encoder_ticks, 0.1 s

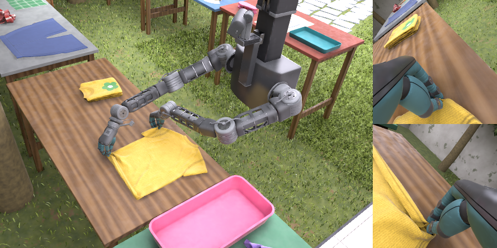R joints 61 17 -50 38 69 -42 -26, 784 -193 29, 14 8 -99, 86 48 16, 0, tips 15 37 125, 21 51 126, 4 51 127, -12 47 121. L joints 67 -10 -92 64 73 -45 -8, 445 -275 15, 0 -1 -100, -15 99 -1, 0, tips 16 -37 123, 22 -50 126, 4 -47 126, -13 -47 122. Torso joints 294. Base. Camera 1225 1095 1335, -45 -63 -63, -84 54 6
2747,2246,1479,2477,2832,1572,1749,0,15,37,125,21,51,126,4,51,127,-12,47,121,2815,1934,1006,2777,2883,1532,1959,0,16,-37,123,22,-50,126,4,-47,126,-13,-47,122,294,0,0,2048

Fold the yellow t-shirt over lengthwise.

2744,2254,1470,2504,2809,1576,1784,0,21,83,99,18,23,111,5,36,118,-12,48,122,2818,1959,1011,2814,2878,1536,1971,0,21,-76,102,17,-23,110,5,-35,118,-13,-47,122,294,0,0,2048
